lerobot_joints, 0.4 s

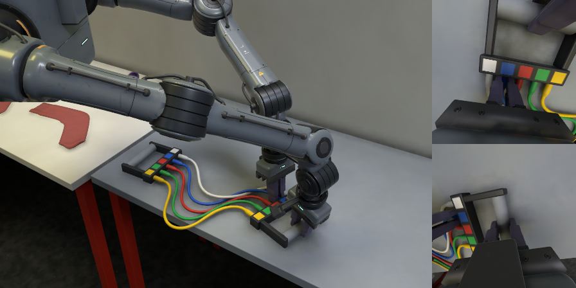R joints 76 3 -122 35 -50 31 92, 605 -85 823, -7 28 -96, 66 -70 -25, 27. L joints 80 1 -123 59 -53 6 -73, 546 26 820, 5 -5 -100, -73 -68 0, 12. Torso joints 486. Base. Camera 496 -876 1589, -10 83 -55, 100 9 -4
{"right_j1.pos": 75.9, "right_j2.pos": 3.1, "right_j3.pos": -121.5, "right_j4.pos": 35.3, "right_j5.pos": -49.9, "right_j6.pos": 30.8, "right_j7.pos": 92.1, "right_grip.pos": 29, "left_j1.pos": 80.4, "left_j2.pos": 1.1, "left_j3.pos": -122.6, "left_j4.pos": 59.4, "left_j5.pos": -52.6, "left_j6.pos": 6.1, "left_j7.pos": -73.2, "left_grip.pos": 13, "t1.pos": 486.2, "forward.pos": 0.0, "left.pos": 0.0, "turn_left.pos": 0.0}

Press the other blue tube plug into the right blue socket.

{"right_j1.pos": 75.7, "right_j2.pos": 2.5, "right_j3.pos": -121.9, "right_j4.pos": 35.4, "right_j5.pos": -49.9, "right_j6.pos": 32.2, "right_j7.pos": 91.3, "right_grip.pos": 0, "left_j1.pos": 80.7, "left_j2.pos": 3.5, "left_j3.pos": -121.7, "left_j4.pos": 63.9, "left_j5.pos": -52.8, "left_j6.pos": 3.3, "left_j7.pos": -70.3, "left_grip.pos": 0, "t1.pos": 486.1, "forward.pos": 0.0, "left.pos": 0.0, "turn_left.pos": 0.0}
